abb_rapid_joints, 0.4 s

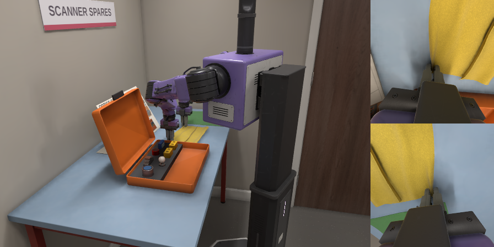R joints 91 24 37 56 -38 -58 -77, 602 -288 813, 0 0 -100, 94 34 0, 10. L joints 77 -7 65 52 -66 -75 11, 517 -60 813, 0 0 -100, -94 -34 0, 10. Torso joints 830. Base. Camera -454 955 1453, 60 -71 -36, -77 -64 -2
T_ROB_R: MoveAbsJ [90.6,23.8,37.5,55.8,-38.3,-57.8,-76.6], vmax, fine, tool0;
T_ROB_R: g_MoveTo 10.1;
T_ROB_L: MoveAbsJ [76.6,-6.5,65.3,52.0,-65.5,-75.3,11.5], vmax, fine, tool0;
T_ROB_L: g_MoveTo 9.6;
Set_torso [830.4];
Set_base [0.0,0.0,0.0];

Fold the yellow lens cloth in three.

T_ROB_R: MoveAbsJ [90.7,24.3,36.9,57.0,-38.9,-56.7,-76.6], vmax, fine, tool0;
T_ROB_R: g_MoveTo 0.0;
T_ROB_L: MoveAbsJ [76.6,-6.6,64.9,52.6,-65.8,-74.8,12.1], vmax, fine, tool0;
T_ROB_L: g_MoveTo 0.0;
Set_base [-0.1,0.0,0.0];
